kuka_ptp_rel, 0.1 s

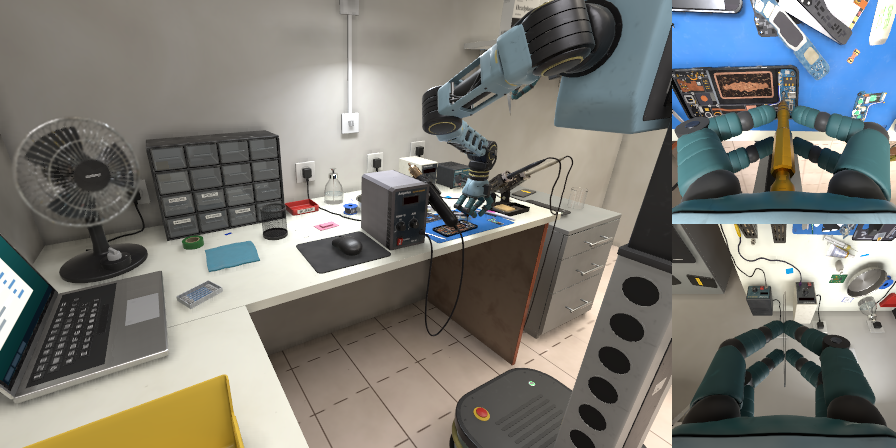R joints 117 68 -101 133 75 -78 -24, 473 -220 1169, 57 0 -82, 0 100 0, 0, tips 19 -7 130, 19 6 130, -19 9 130, -19 -7 131. L joints 64 6 -107 75 -113 65 -13, 399 -25 787, 0 -1 -100, -1 -100 1, 13, tips 19 14 109, 19 -15 109, -19 -14 109, -19 14 108. Torso joints 784. Base. Camera -331 857 1214, 82 -42 -39, -46 -89 -2

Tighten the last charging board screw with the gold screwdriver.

L: PTP_REL {A1 -0.07, A2 -0.02, A3 0.11, A4 -0.06, A5 -0.05, A6 0.08, A7 1.04}
L: GRIP(12.8)
